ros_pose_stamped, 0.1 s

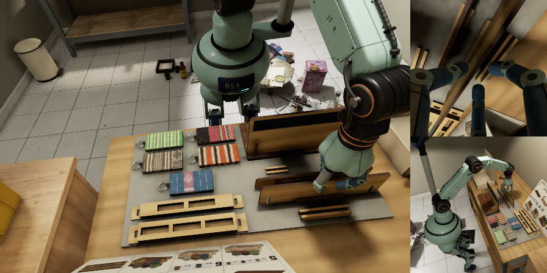R 591 119 106, 0 0 -100, 100 0 0, 30, tips 0 -23 146, 19 12 147, -20 11 147. Base. Camera 845 -143 612, -65 -1 -76, 9 99 -8
pose: {position: {x: 0.5913, y: 0.1188, z: 0.1062}, orientation: {x: 0.707, y: 0.707, z: 0.001, w: 0.001}}
gripper: {position: 0.0296}
thumb: {thumb_x: 0.0000, thumb_y: -0.0230, thumb_z: 0.1463}
index: {index_x: 0.0194, index_y: 0.0115, index_z: 0.1471}
middle: {middle_x: -0.0200, middle_y: 0.0112, middle_z: 0.1467}
base: {forward: 0.0000, left: 0.0000, turn_left: 0.000}

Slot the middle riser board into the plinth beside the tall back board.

pose: {position: {x: 0.5899, y: 0.1184, z: 0.0892}, orientation: {x: 0.707, y: 0.707, z: 0.002, w: 0.001}}
gripper: {position: 0.0214}
thumb: {thumb_x: 0.0000, thumb_y: -0.0190, thumb_z: 0.1463}
index: {index_x: 0.0144, index_y: 0.0086, index_z: 0.1461}
middle: {middle_x: -0.0150, middle_y: 0.0092, middle_z: 0.1467}
base: {forward: -0.0001, left: 0.0001, turn_left: 0.000}
